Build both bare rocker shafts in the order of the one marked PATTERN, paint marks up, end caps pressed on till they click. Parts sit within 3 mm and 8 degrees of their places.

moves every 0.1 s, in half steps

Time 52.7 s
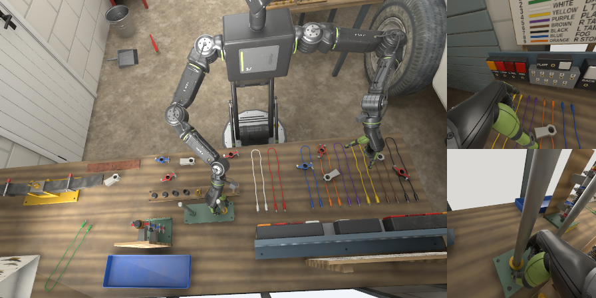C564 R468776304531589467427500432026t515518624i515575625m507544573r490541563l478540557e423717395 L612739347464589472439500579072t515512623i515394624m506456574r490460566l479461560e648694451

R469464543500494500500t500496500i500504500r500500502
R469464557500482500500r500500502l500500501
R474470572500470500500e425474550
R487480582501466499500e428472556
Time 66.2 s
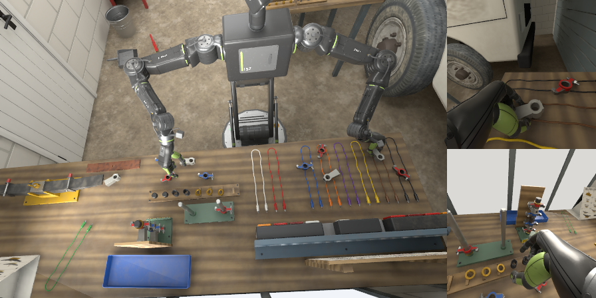C564 R427737339538589475446500416027t515518624i515576625m506543574r490540566l478539560e383692440 L654785369523589460413500451014t516474624i515433625m506457575r490460566l479461559e643708440

Li500504500
Lt500501500
Lt499500500i500499500
L501496501500502500500t500492498i501506498m500500499r500500499l500500499
L500484500t501484496i502513496m500500497r500500497l500500497
L496466499500506500500t502480494i503519494
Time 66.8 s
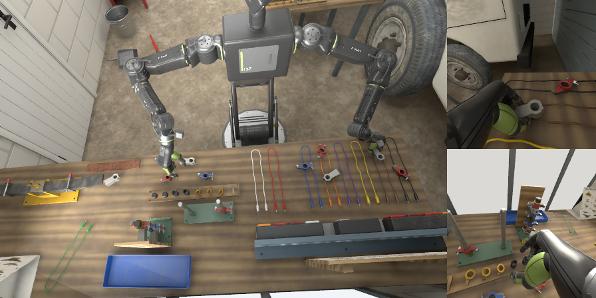C564 R427737339538589475446500416027t515518624i515576625m506543574r490540566l478539560e383692439 L654783369522589460412500452011t515472624i516434625m506457573r490460565l479461558e643708440

L486446492500516500500i502518494m500500497r500500497
L477430486500526500500m500500497r500500497l501499498
L466426480500532500500m500500497l501499498
L455430478500536500500m500500497r500500497l501499498e509468514
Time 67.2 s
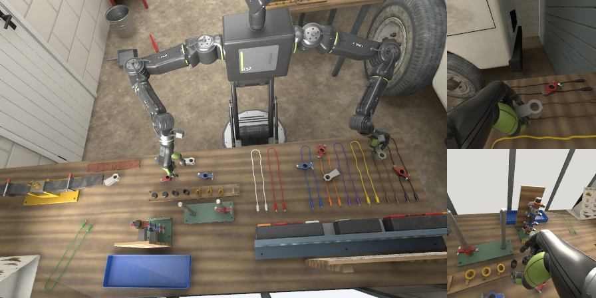C564 R427737339538589475446500416027t515518624i515576625m506543574r490540566l478539560e383692440 L649770366515589457405500468010t515471624i515435625m506456570r490460561l479460555e646703444

L445438476499538501500m500500497r500499497l500500498e506476511
L438446478499538501500e501488504
L429456478500536500500m500500497r500499497l500500498e500496497
L423462478500536500500e499496490
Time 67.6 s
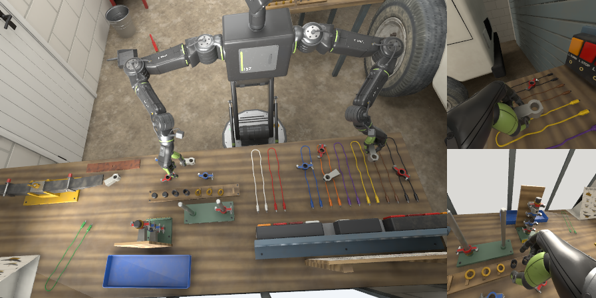C564 R427737339538589475446500416027t515518624i515576625m506543574r490540566l478539560e383692439 L635758361502589455400500496010t515471624i515435625m507456566r490459558l479460553e646699446

L416470480500538500500m500500497r500499498l500499498
L415476481499538499500
L411482480499538501500
L408486480499538501500m500498499r500499499l500499499
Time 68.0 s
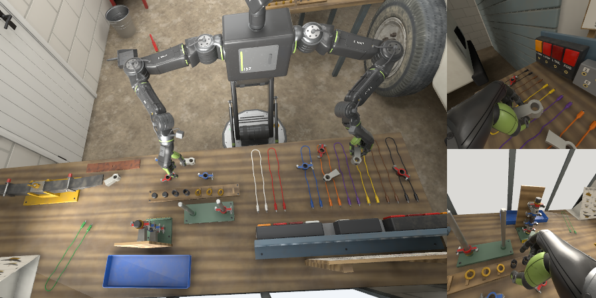C564 R427737339538589475446500416027t515518624i515576625m506543574r490540566l478539560e383692439 L616753356489589456403500525010t515471624i515435625m507456563r490458557l478459551e645700441

L405490482500536500500
L404494484500536500500
L404498484499538501500e481508459
L402502485499538501500e480508458
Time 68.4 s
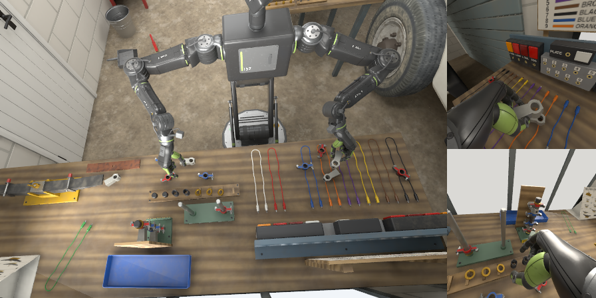C564 R427737339538589475446500416027t515518624i515576625m506543574r490540566l478539560e383692439 L594753352477589461414500551011t515471624i515435625m507455563r490458556l478458551e642702433

L402502485500538500500e476512454
L402506488500538500500e473514454
L402510488499536501500e471514455
L404512490499536501500
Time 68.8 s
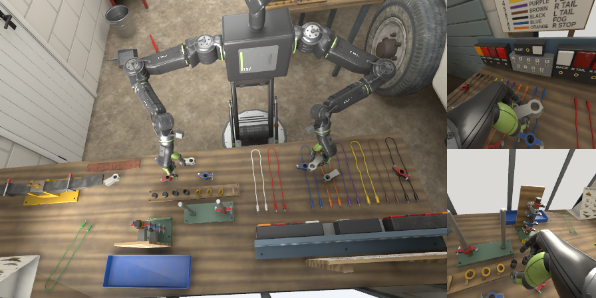C564 R427737339538589475446500416027t515518624i515576625m506543574r490540566l478539560e383692440 L572755349467589469432500573011t515471624i515435625m507455563r490458556l478458550e636705422

L402514491500538500500
L405516491500538500500
L405516494500538500500e459516457
L407518495499536501500e457512458
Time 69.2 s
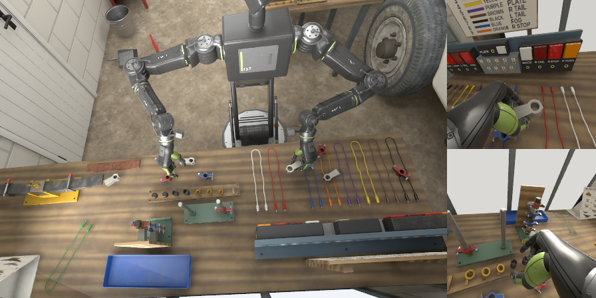C564 R427737339538589475446500416027t515518624i515576625m506543574r490540566l478539560e383692440 L549759347460589481456500590011t515471624i515435625m507455563r490458556l478458550e627709413

L409518495499536501500e457512461
L408520497499538501500e454510461
L412522498500536500500
L414522499500536500500
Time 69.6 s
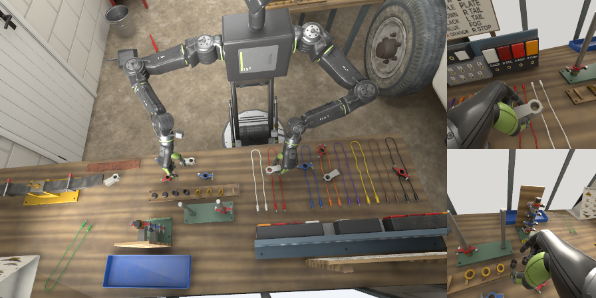C564 R427737339538589475446500416027t515518624i515576625m506543574r490540566l478539560e383692440 L529764346456589492483500598011t515471624i515435625m507455563r490458556l478458550e617712404

L415522501499538501500
L417522502499538501500
L421524504499536501500e445500468
L421524504499536501500
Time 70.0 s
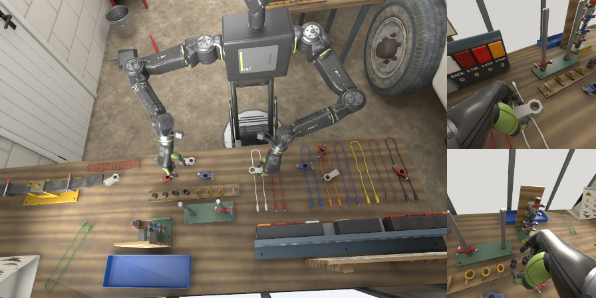C564 R427737339538589475446500416027t515518624i515576625m506543574r490540566l478539560e383692440 L509770346455589505512500599011t515471624i515435625m507455563r490458556l478458550e605714397

L425524505500536500500
L427524506500536500500
L428524508499536501500
L431524510499536501500
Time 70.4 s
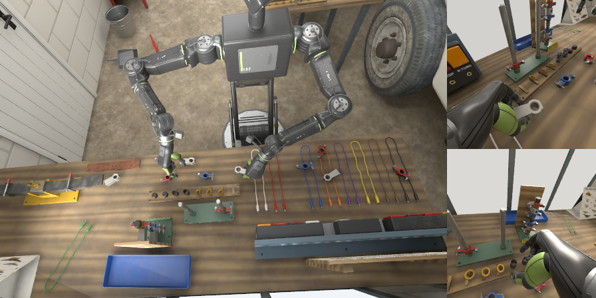C564 R426737339538589475446500416027t515518624i515576625m506543574r490540566l478539560e383692440 L492776348458589518539500592011t515471624i515435625m507455563r490458556l478458550e591713391

L436524510500536500500
L444522509500532500500
L463522506499522501500e450508496
L486522506499510501500t501486496i502513496
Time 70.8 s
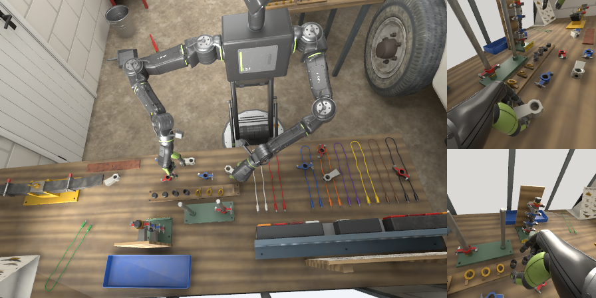C564 R426737339538589475446500416027t515518624i515576625m506543574r490540566l478539560e383692440 L480782350464589527559499580011t515471624i515435625m507455563r490458556l478458550e577712388

L499516504t500495499i501505499
L501508504t500501500i500499500
Lt500503500i500497500
Lt500505500i500495500
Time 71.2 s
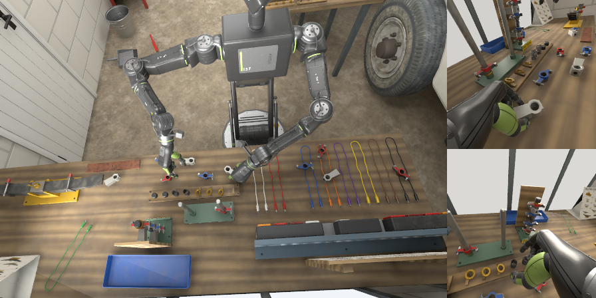C564 R427737339538589475446500416027t515518624i515576625m506543574r490540566l478539560e383692440 L480785350463589528560500580014t515473624i515433625m507455563r490458556l478458550e576714389

Lt500508500i500493500m500501505r500500503l501502504
Lt500506500m500502507r500501503l500501503
Lm500502507r500502507l501502506
Lm500500506r500500504l500501503
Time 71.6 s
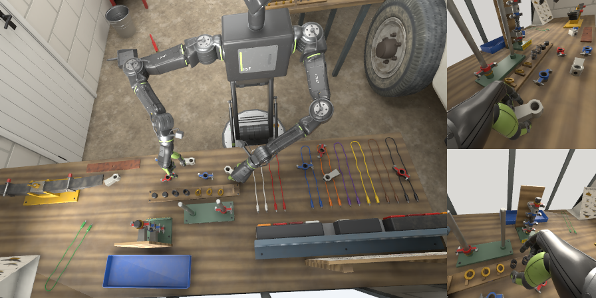C564 R427737339538589475446500416027t515518624i515576625m506543574r490540566l478539560e383692440 L480785350464589528560500580023t515480624i515426625m507457569r490459560l478460554e576714389

Lm500500505r500501503
L504496504r500500502l500500502
hold
Lr500500502
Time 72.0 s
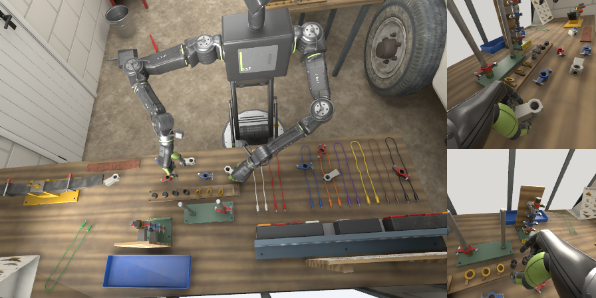C564 R427737339538589475446500416027t515518624i515576625m506543574r490540566l478539560e383692440 L480785351464589528560500580024t515480624i515426625m507457574r490459564l478460558e576714389

Lr500500502l500500502
L501498501
R510502504500492500500t500488500i500512500 L503488500
R524514507500480500500t500476500i500524500 L504472501l501500500
R535524510501472499500t500478500i500519501 L514452500500494500500
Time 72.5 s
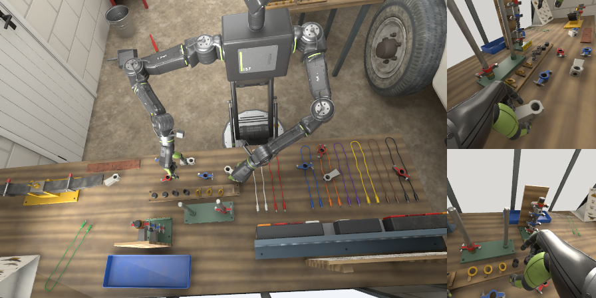C564 R429739340540589478452500412045t515506625i515588626m506543574r490540566l478539560e383692440 L480782350464589527560500580024t515480624i515426625m507457574r490459565l478460559e577713388

R540528511500466497500i500512499 L530434501500484500500
R543528511500462497500 L554428500500474500500
R545528511501462499500 L576434502500470500500
R544528510501464499500 L592444503501468501500e586476520
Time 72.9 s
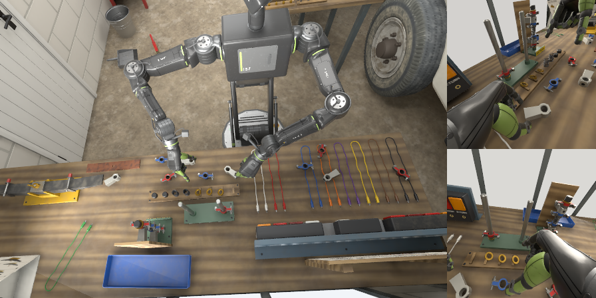C564 R438746342546588491478501402062t515493624i515596626m506543574r490540566l478539560e384694437 L491768349460589520545500589024t515480624i515426625m507457574r490459565l479460559e591704389

R543528511500464497500 L596456505501470501500e585480528
R543528511500464497500 L599462505501472501500
R541528510499464499500e510506473 L602468505503474500500
R541530510499464499500 L603470503501474499500
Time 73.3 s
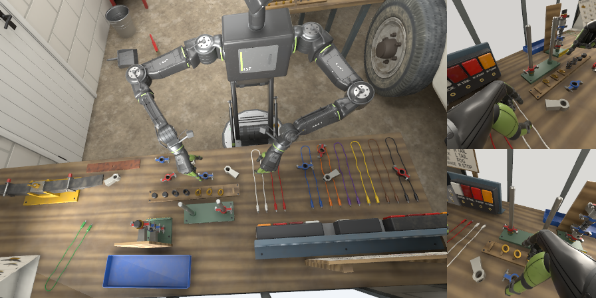C564 R447753344548588504505502400062t515493624i515596627m506543574r490540566l478539560e386695433 L513759349455589511524500597024t515480624i515426625m507457574r490459565l479460559e610701397

R542528508499464499500 L605474505501474499500
R544528510501464499500 L608476505500474500500e568484553
R544528510501464499500 L605476505500474500500e566478556
R545530511501462499500 L605476505501474499500
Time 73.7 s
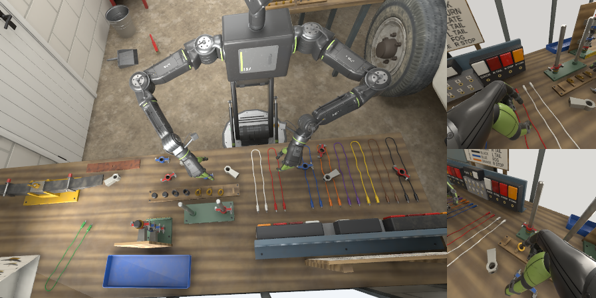C564 R456760346546587517532502405062t515493624i515596627m506543574r490540566l478539560e389700425 L536754349454589501504501600024t515480624i515426625m507457574r490459565l479460559e626697409

R543528511499462499500 L603478503501476499500
R543528511499464499500 L605476502501476501500
R545530511500464497500 L606478503501474501500
R545530511500464497500e535524459 L605478502500474500500e540484562
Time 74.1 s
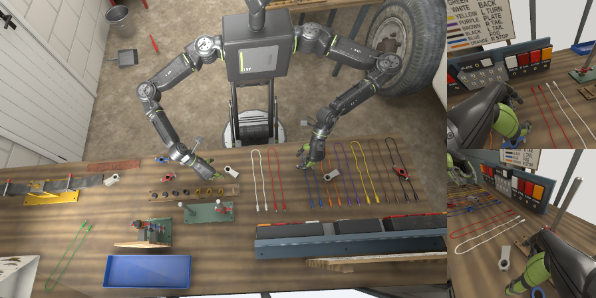C564 R466766349541586529557501418062t515493624i515596627m506543574r490540566l478539560e395706417 L559749349455589493484500599024t515480624i515426625m507457574r490459565l479460559e638695423

R544530510501464499500 L605478502500474500500e535484565
R541526510500464500500 L605476502500472500500e529486562
R538526510499468499500 L603476503501472499500
R524516507500478497500 L600474503501474499500
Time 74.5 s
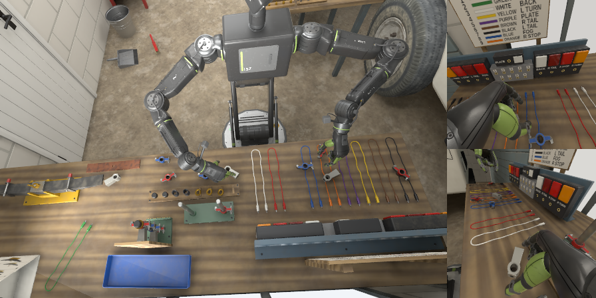C564 R475773351533586539577500436062t515493624i515596627m506543574r490540566l478539560e403711409 L582745349457589484464499593024t515480624i515426625m507457574r490459565l479460559e644692438

R510506504 L602474502499472499500
L598474501499472499500
R499498501499500501500 L589474501500474500500
L575478501500478500500
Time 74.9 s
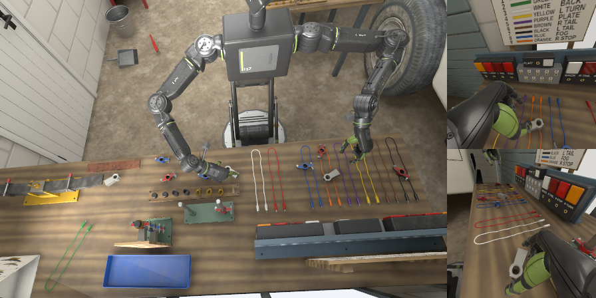C564 R476774351532586541580500439062t515493625i515596627m506543574r490540566l478539560e405712407 L604739348462589475446500584024t515480624i515426625m507457574r490459565l479460559e647691448

L557484500500484500500
L535490501500490500500
L514494503
L501496501
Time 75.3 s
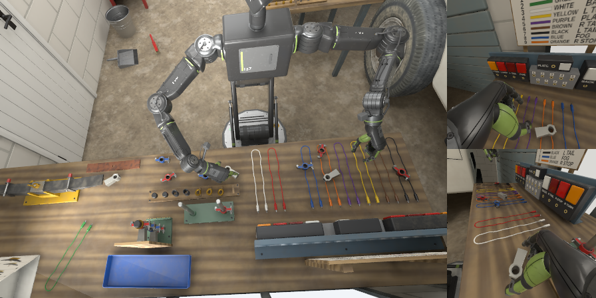C564 R476774351531586541580500439062t515493625i515596627m506543574r490540566l478539560e405712407 L613737348463589472439500579024t515480624i515426625m507457574r490459565l479460559e648690452

hold
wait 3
L496498501
L494498500
hold
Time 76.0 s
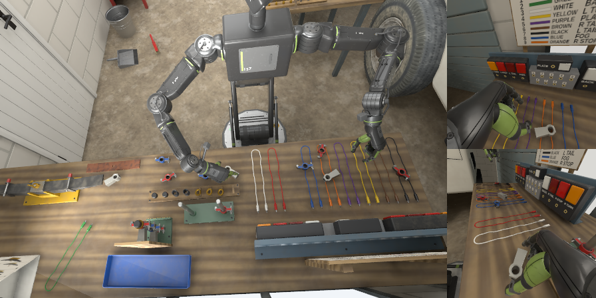C564 R476774351531586541580500439062t515493625i515596627m506543574r490540566l478539560e405712407 L612737348464589472439500579024t515480624i515426625m507457574r490459565l479460559e648690451

hold
hold
R510518499t500501500i500504499
R520536494500498500500t500506501i500499500m500500499r500500499l500500499
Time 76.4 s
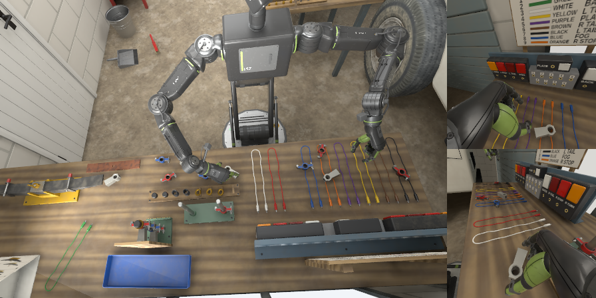C564 R478777351531586541580500440061t515494625i515597626m506543574r490540566l478539560e406713407 L612737348464589472439500579024t515480624i515426625m507457574r490459565l479460559e648690451

R516540496t500503500i500502499m500501500r500501500l501500500
R506536500t500503501i500501500m500500499r500500499
R499524501t500508501i500496500m500500498r500500498l500500498 L497496503
R497512503t500502499i500503498m500500501r499500500l500499500
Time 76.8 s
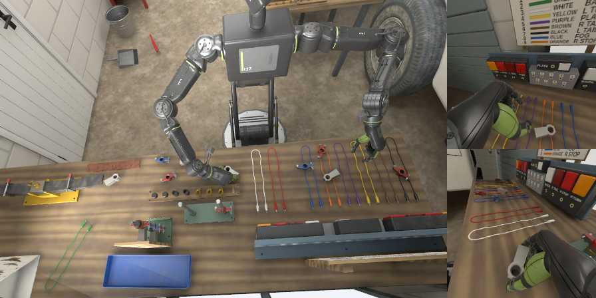C564 R479784350531586541580500440052t515501626i515592627m506544573r490540565l479539559e410718405 L612737348464589472439500579024t515480624i515426625m507457574r490459565l479460559e648690451

Rt500499499r500500501l500500501
R499500501i500504499l500500501
Rt500509501i500490501m500500498r500500499l500501499
Rt500503500i500495500m500499500r499500500l501500500
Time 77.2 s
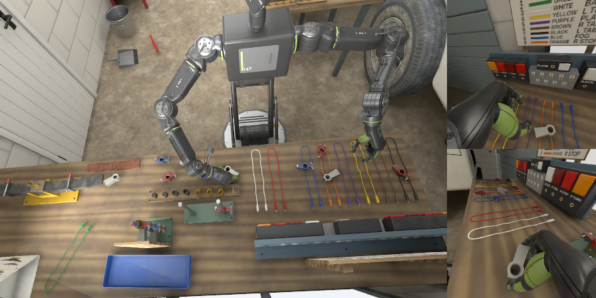C564 R479784350531586541580500440050t515502625i515591626m506544573r490540565l479539559e410718405 L612737348464589472439500579024t515480624i515426625m507457574r490459565l479460559e648690451

Rr500500501l501500500
Rt500501500i500499500m500500501r500500501
R499494501t500510501i500490501m500500497r500500497l500500498
R499482501500502500500t501518500i501482501
R497466500500506500500t501518500m500500497l501500497
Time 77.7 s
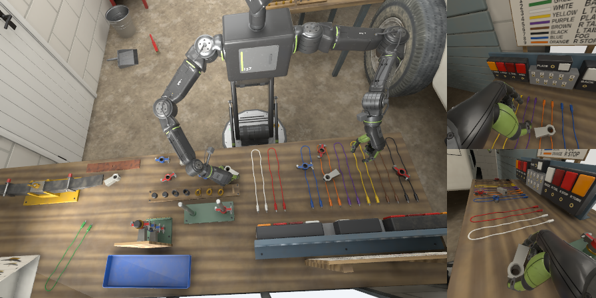C564 R479783350531586541580500440048t515503625i515590626m506543572r490540564l479539558e410717405 L612737348464589472439500579024t515480624i515426625m507457574r490459565l479460559e648690451

R490442496500514500500t501519499i501482499m500500497r500500497
R482422490500522500500m500500497l501501497e463456517
R472410480499530499500m500500497r500500497e461448520
R464406471499532499500i501482500m500500497r500500497l500500498e465448522
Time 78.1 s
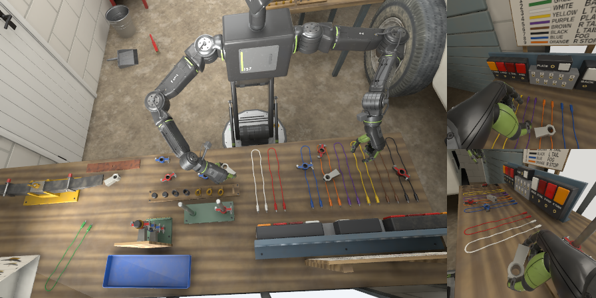C564 R476768347537586535569500428048t515504625i515589626m506543568r490540561l479540555e402709409 L612737348464589472439500579024t515480624i515426625m507457574r490459565l479460559e648691451

R457410461500532500500m500500497l500500498e476452513
R453414451501532499500m500500497r500501497l500500498
R451420444501532499500
R453424440500532500500m500501498l500501498
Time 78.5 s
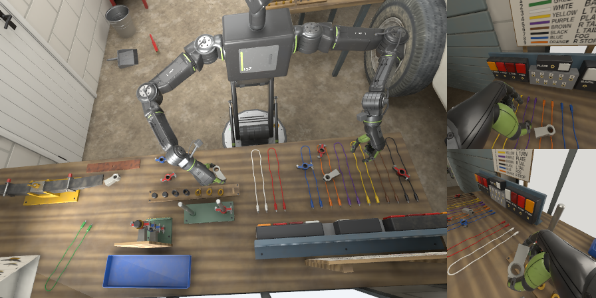C564 R466749336545585526549500413047t515504625i515590626m506543565r490540558l479540552e398699412 L612737348464589472439500579024t515480624i515426625m507457574r490459565l479460559e648691451

R458428437499532501500 L500498503
R465428430499532501500r500501499
R475428425500530500500
R488432424500530500500e532464462
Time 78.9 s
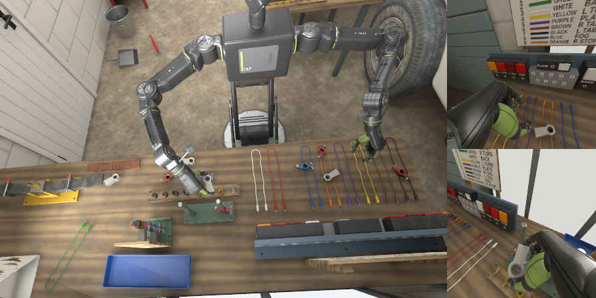C564 R459733320550585514527500404048t515504625i515590626m506544564r490541557l478541551e401693408 L612737348464589472439500579024t515480624i515426625m507457574r490459565l479460559e648691451

R502436426499530501500m500501499r499502499l500501500e539458460
R514440435499526501500
R518454450499518501500
R517466469497512500500
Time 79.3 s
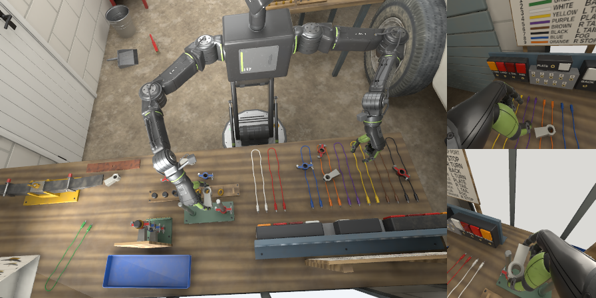C564 R461721305551586505509501400048t515504625i515590626m506545563r490543556l478542551e409686399 L612737348464589472439500579024t515480624i515426625m507457574r490459565l479460559e648691451

R508482486499508499500
hold
R499498501499500501500
R500498503499500501500
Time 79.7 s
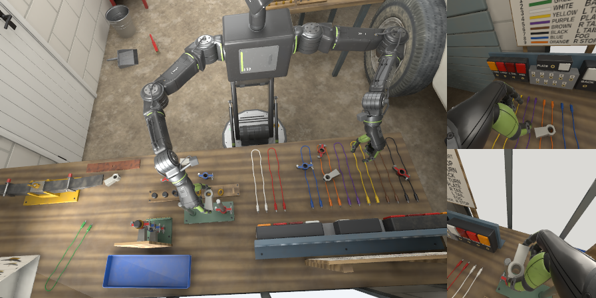C564 R462719302552586503505500400048t515504625i515590626m506545563r489543556l478542551e411685398 L612737348464589472439500579024t515480624i515426625m507457574r490459565l479460559e648691451

hold
hold
R520498489
R539500474500498500500
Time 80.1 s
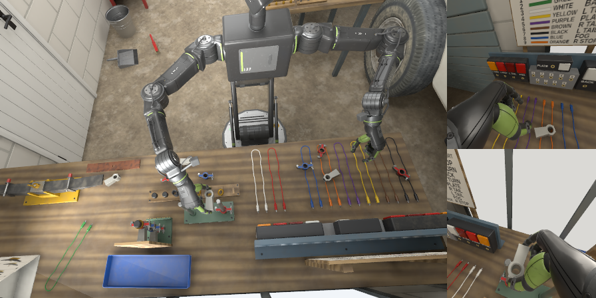C564 R464719301552586502505500400048t515504625i515590626m506545563r489543556l478542551e413685397 L612737348464589472439500579024t515480624i515426625m507457574r490459565l479460559e648691451

R541502476
R525502486
R510504496
R500506503
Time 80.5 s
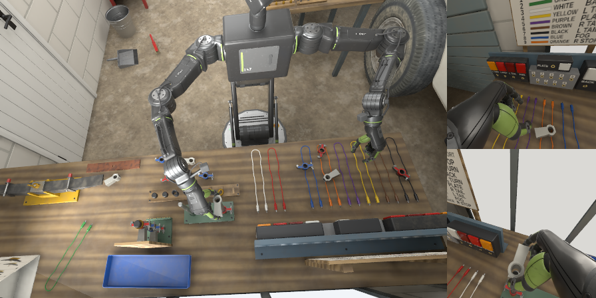C564 R470721297551586503506500400048t515504625i515590626m506545563r489543556l478542551e419686393 L612737348464589472439500579024t515480624i515426625m507457574r490459565l479460559e648691451

R496508504
R497510503
R499514501
R500520503
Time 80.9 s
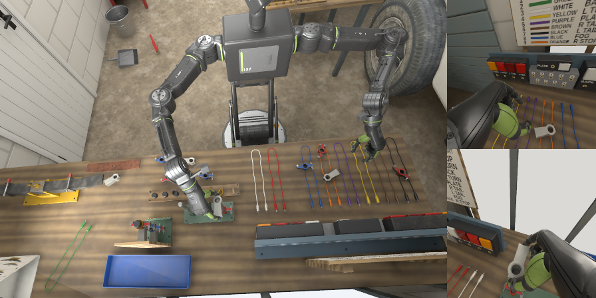C564 R470724297551586503506500400048t515504625i515590626m506545563r489543556l478542551e419687393 L612737348464589472439500579024t515480624i515426625m507457574r490459565l479460559e648691451

R500536503
R497554503
R497574503e504534499
R500588503e508538497
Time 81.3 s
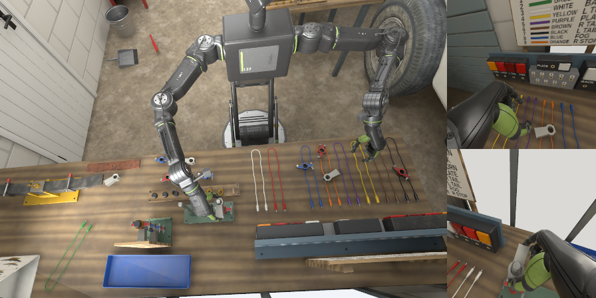C564 R470736297551586503506500400048t515504625i515590626m506545563r489543556l478542551e419693393 L612737348464589472439500579024t515480624i515426625m507457574r490459565l479460559e648691451

R500592503e513546496
R499594504e516550496
R499590504
R499588504
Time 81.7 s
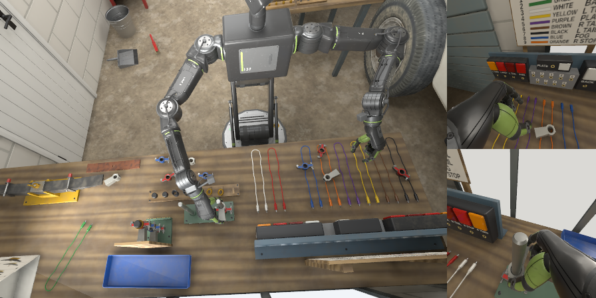C564 R470757297551586503506500400048t515505625i515590626m506545563r489543556l478542551e422703392 L612737348464589472439500579024t515480624i515426625m507457574r490459565l479460559e648691451

R500566503
R500544503t501513500i501486500
R499520504t500504500i500495500
R499506504t500499500i500501500
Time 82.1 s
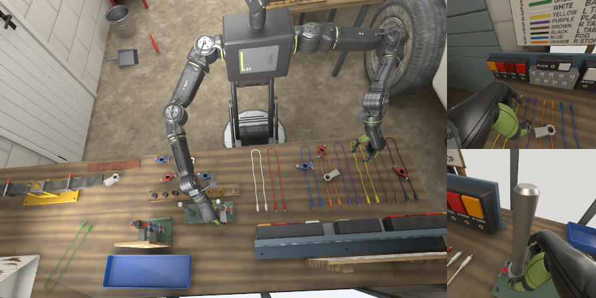C564 R470768297552586503506500400049t514504625i515590626m506545563r489543556l478542551e425710392 L612737348464589472439500579024t515480624i515426625m507457574r490459565l479460559e648691451

Rt500497500i500503500
Rt500496500i500504500
hold
R499498501t500497500m500499502r500499501l500499501
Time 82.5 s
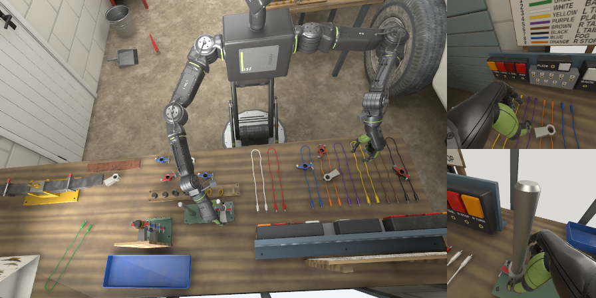C564 R470769297551586503506500400055t514500625i515595626m506545563r489543556l478542551e425710392 L612737348464589472439500579024t515480624i515426625m507457574r490459565l479460559e648691451

Rt500497500i500501500m500499505r500499502l500500503
R497496503t501494500i501505500m500500506r500498506l500499504
R494486503m500500506r500499504l501497504
R487474502i500503500m500500506r500499507l501498505
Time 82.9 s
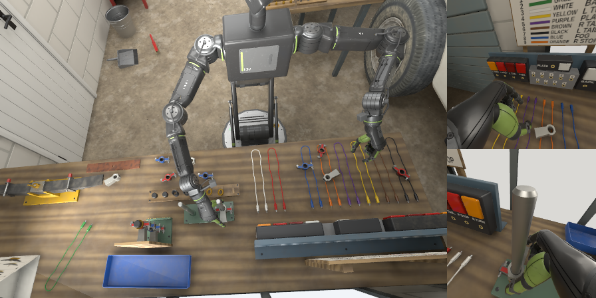C564 R470767297551586503506500400064t515494625i515600625m506544570r490541561l478539556e425710392 L612737348464589472439500579024t515480624i515426625m507457574r490459565l479460559e648691451

R473466502t500499500m500499505
R462462505t500499500r500499503
R468456527500504500500r500500501l501500502
R479454555500510503500t500504500i500498500r500500501e424446540
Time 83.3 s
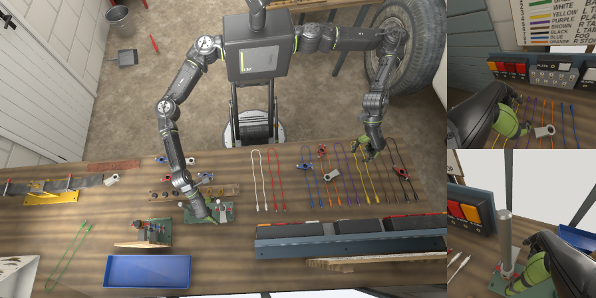C564 R463759301551586502503500400064t515493625i515599626m506544574r490540565l479539559e418705395 L612737348464589472439500579024t515480624i515426625m507457574r490459565l479460559e648691451

R481462582500514503500t500511500i500491500e416436552
R482470598500514503500
R481490605501516501500t500509499
R481506605501516501500t500510500i500493499
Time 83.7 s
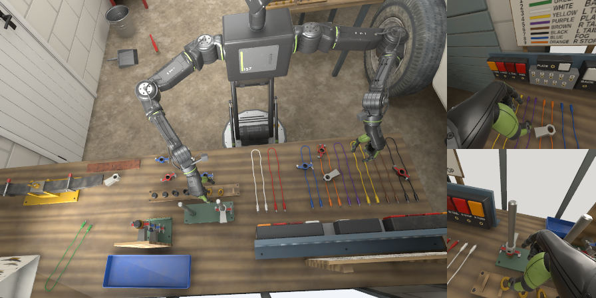C564 R459754321549587495491500400046t515506624i515590626m506544574r490540566l479539560e400693409 L612737348464589472439500579024t515480624i515426625m507457574r490459565l479460559e648691451

R483524603503514503500t500510500i500491500
R484534599503512503500t500504500i500491500
R484540596501510501500t500503500i500496500
R487542593500510500500t500499500i500499500
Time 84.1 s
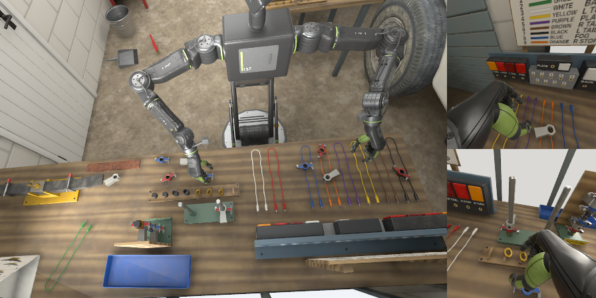C564 R455762342546588491482500402035t515512625i515580626m506544574r490540566l479539560e390695424 L612737348464589472439500579024t515480624i515426625m507457574r490459565l479460559e648691451

R488544595501510501500t500507499i501493499m500500499r500500499l500500499
R491542595501508501500t500501500i500498500m500500501r501500500l500500499
R494538589500508503500t501509499i501491499m500500499r500500498l500500499
R495534582499506501500t500498500i500503500m500500501r500500501l500500501
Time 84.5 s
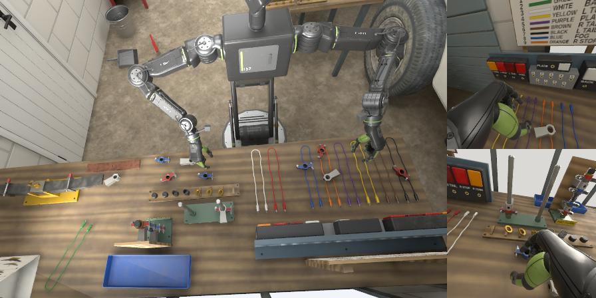C564 R453771362544589488475500403026t515518624i516574625m506544574r490540565l479539559e385699437 L612737348464589472439500579024t515480624i515426625m507457574r490459565l479460559e648691451

R499524564500504500500t500498500r500500501l500500501
R500516548r500500501
R500506528500502500500
hold
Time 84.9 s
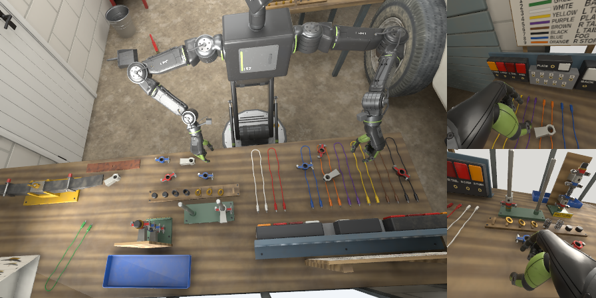C564 R453775371544589487473500404032t515514624i515579625m506544574r490540566l478539560e383699443 L612737348464589472439500579024t515480624i515426625m507457574r490459565l479460559e648691451

R500500503
hold
R499498499
R491498480501498501500
R483498455501496501500e505496477
